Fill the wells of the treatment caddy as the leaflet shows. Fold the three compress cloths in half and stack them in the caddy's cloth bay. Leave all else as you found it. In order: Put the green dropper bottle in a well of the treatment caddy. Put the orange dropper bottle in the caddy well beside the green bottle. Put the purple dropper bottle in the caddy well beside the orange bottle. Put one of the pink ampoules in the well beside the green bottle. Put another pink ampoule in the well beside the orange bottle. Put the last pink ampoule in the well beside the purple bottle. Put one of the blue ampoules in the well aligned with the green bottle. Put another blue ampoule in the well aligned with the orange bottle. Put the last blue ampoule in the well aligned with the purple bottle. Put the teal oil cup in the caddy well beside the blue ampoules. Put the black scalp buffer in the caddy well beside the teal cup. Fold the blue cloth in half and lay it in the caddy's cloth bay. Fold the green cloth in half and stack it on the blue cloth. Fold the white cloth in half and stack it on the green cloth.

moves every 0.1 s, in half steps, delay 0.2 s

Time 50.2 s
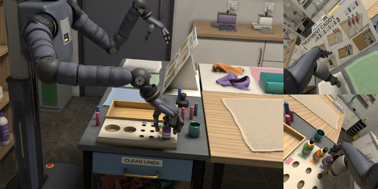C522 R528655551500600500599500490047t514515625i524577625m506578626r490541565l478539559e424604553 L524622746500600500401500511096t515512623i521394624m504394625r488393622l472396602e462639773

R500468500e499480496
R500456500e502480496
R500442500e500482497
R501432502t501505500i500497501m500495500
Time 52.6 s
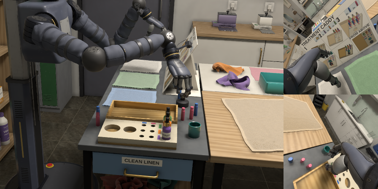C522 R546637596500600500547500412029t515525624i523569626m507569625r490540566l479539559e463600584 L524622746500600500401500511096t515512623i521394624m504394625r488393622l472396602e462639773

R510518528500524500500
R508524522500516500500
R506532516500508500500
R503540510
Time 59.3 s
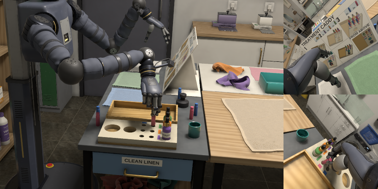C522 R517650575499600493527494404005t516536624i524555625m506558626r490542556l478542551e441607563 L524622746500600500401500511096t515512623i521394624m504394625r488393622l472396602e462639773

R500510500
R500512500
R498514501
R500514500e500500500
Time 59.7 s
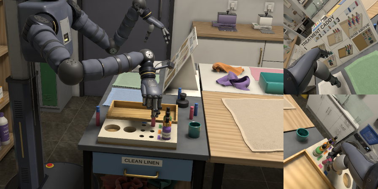C522 R517652575499600493527494404005t515536624i523555626m506557626r490543556l478542551e441608563 L524622746500600500401500511096t515512623i521394624m504394625r487393622l472396602e462639773

R500514500e500498500
R500512500
hold
hold
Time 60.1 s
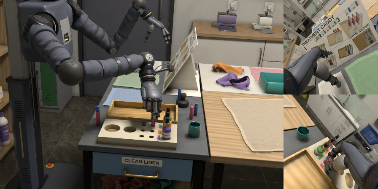C522 R517655575499600493527494404005t515536624i523555626m506557626r490543556l478542551e441608563 L524622746500600500401500511096t515512623i521394624m504394625r488393622l472396602e462639773

hold
Rt500505498i499497499m500496498
Rt500501500i500499500m500499500
Rt500499500i500502500m500502500
Rt500498500i500503500m500503500
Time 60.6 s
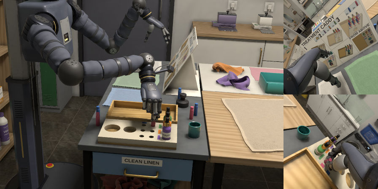C522 R517655575499600493527494404006t515535624i523555626m506557625r490543556l478542551e441608563 L524622746500600500401500511096t515512623i521394624m504394625r488393622l472396602e462639773

Rt500497500i500504500m500504500
Rt500492500i500510500m500508500r500499502l500499501
Rt500494500i500509500r500498506l500500503
Rt500496500r500499504l500499503
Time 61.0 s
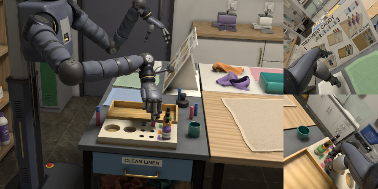C522 R517655575499600493527494404013t515532624i524559626m506561626r490543556l478542551e441608563 L524622746500600500401500511096t515512623i521394624m504394625r487393622l472396602e462639773

Rr500497504l501497504
Rr500499505l501498505
Rm501500500
Rr500501503
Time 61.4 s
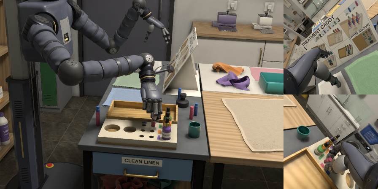C522 R517655575499600493527494404025t515527624i523567626m506567626r490540561l479539556e441608563 L524622746500600500401500511096t515512623i521394624m504394625r487393622l472396602e462639773

Rr500500502l500500502
Rl500500501
hold
R500496500
R500488500
R500474500
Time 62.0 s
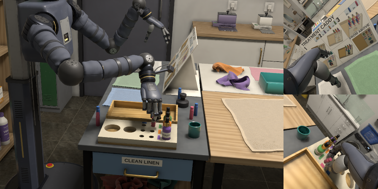C522 R517655575499600493527494404025t515527625i523567626m507567626r490540566l479539560e441608563 L524622746500600500401500511096t515512623i521394624m504394625r488393622l472396602e462639773

R500460500
R502448506t500498500i500502500m500502500
R507440515
R519446533499494498500
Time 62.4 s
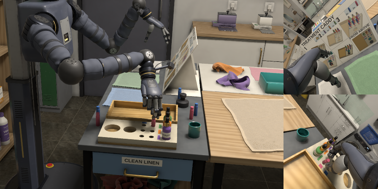C522 R517649575499600493527494404025t515527625i523567626m507567626r490540566l479539560e441606563 L524622746500600500401500511096t515512623i521394624m504394625r488393622l472396602e462639773

R534466557500488497500
R547486573500484497500e546494537
R555498574500484497500e550498545
R563502564500484497500e549496547
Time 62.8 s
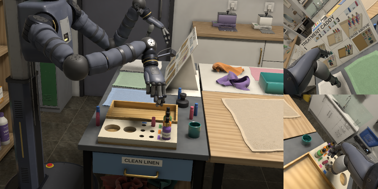C522 R523640584501600494532494406029t515525625i524569626m507569626r490540566l479539560e449604568 L524622746500600500401500511096t515512623i521394624m504394625r488393622l472396602e462639773

R570506557500484497500
R576508549500482497500
R580512543499482498500
R579512539499482498500
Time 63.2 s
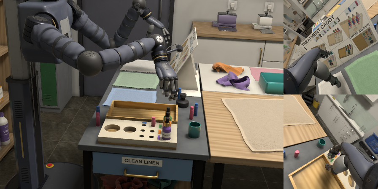C522 R537640598503600494543493410029t515525625i524569626m507569626r490540566l479539560e460603579 L524622746500600500401500511096t515512623i521394624m504394625r487393622l472396602e462639773

R572514537502484499500
R558518530502486499500
R545522523499490498500
R530532514499492498500
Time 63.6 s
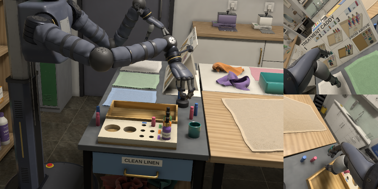C522 R553643606503600495554494416029t515525625i524569626m507569626r490540566l479539560e467603592 L524622746500600500401500511096t515512623i521394624m504394625r488393622l472396602e462639773

R518540509
R507544502
R503544500
R502538499e497510503
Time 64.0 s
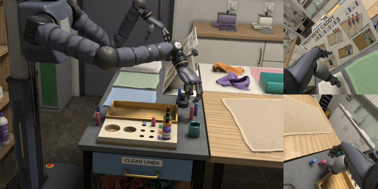C522 R559650609503600494558493419029t515525625i524569626m507569626r490540566l479539560e469605597 L524622746500600500401500511096t515512623i521394624m504394625r487393622l472396602e462639773

R500528500
R499516498
hold
hold
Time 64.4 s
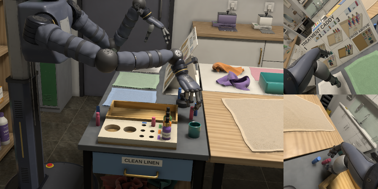C522 R559658609504600494558493419029t515525625i524569626m507569626r490540566l479539560e469607598 L524622746500600500401500511096t515512623i521394624m504394625r488393622l472396602e462639773

hold
Rt500505500i500495500m500495500
Rt500506500i500494500m500494500
Rt500506500i500493500m500494500
Rt500505500i500493500m500494500
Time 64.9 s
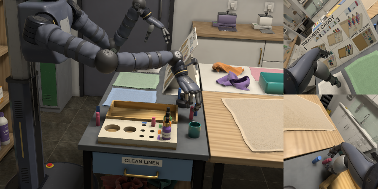C522 R559658609504600494558493419024t515527625i524566626m507567626r490540566l479539560e469608598 L524622746500600500401500511096t515512623i521394624m504394625r488393622l472396602e462639773

Rt500505500i500493500m500494500
Rt500505500i500493500m500494500
Rt500505500i500493500m500494500
Rt500502499i500497499m500498499
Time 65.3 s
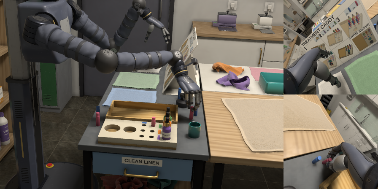C522 R559658609504600494558493419010t515534625i524558626m507559626r490540566l479539560e469608598 L524622746500600500401500511096t515512623i521394624m504394625r487393622l472396602e462639773

Rt501507498i499497498m499497498r500500499l500500499
Rt501512496i499496498m499495497r500500497l500500497
Rt501513496i499495498l501500497
Rr500500497
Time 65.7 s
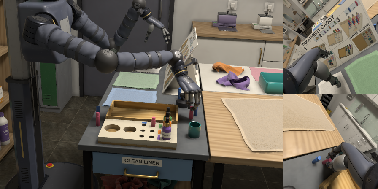C522 R559658609504600494558493419007t515534625i524555626m506557626r490540566l479539559e469608598 L524622746500600500401500511096t515512623i521394624m504394625r487393622l472396602e462639773

Rt501512496i498493497m500493497r500500497l501501498
Ri498494498r500500497l501501498
Rr500500497l500500498
R498498501r500500497l500500498
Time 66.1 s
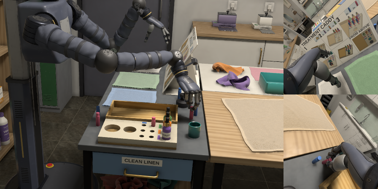C522 R559658609504600494558493419005t515536624i524555625m506557626r490540562l479540556e469608598 L524622746500600500401500511096t515512623i521394624m504394625r487393622l472396602e462639773

R498490501
R500480500r500501498l500501498
R500468500
R500456500
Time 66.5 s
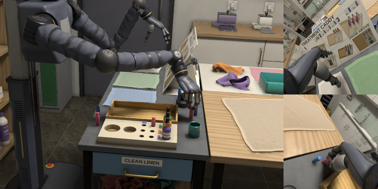C522 R559657609504600494558493419005t515536624i524555626m507557626r491540559l479540553e469607597 L524622746500600500401500511096t515512623i521394624m504394625r487393622l472396602e462639773

R500444500r499501499l500501499
R496436498
R485438491500504500500
R470446483500508500500r500501499
